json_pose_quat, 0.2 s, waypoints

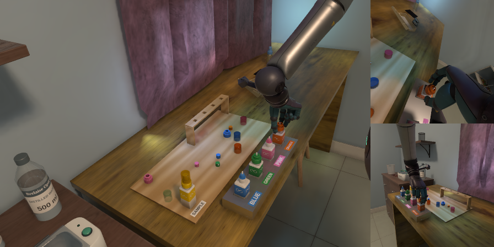R 402 -133 102, 0 0 -100, -14 -99 0, 36, tips 15 22 124, 23 72 126, 6 72 125, -10 41 66, -21 39 60. Base. Camera 157 647 635, 54 -65 -54, -81 -59 -9
{"arm": {"position": [0.402, -0.133, 0.102], "rotation": [0.001, -0.998, 0.070, 0.001], "gripper": 0.036, "thumb": [0.015, 0.022, 0.124], "index": [0.023, 0.072, 0.126], "middle": [0.006, 0.072, 0.125], "ring": [-0.010, 0.041, 0.066], "little": [-0.021, 0.039, 0.060]}, "base": [0.000, 0.000, 0.000]}

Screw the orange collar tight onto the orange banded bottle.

{"arm": {"position": [0.403, -0.134, 0.103], "rotation": [-0.001, -0.974, -0.224, -0.002], "thumb": [0.015, 0.021, 0.124], "index": [0.024, 0.073, 0.125]}}
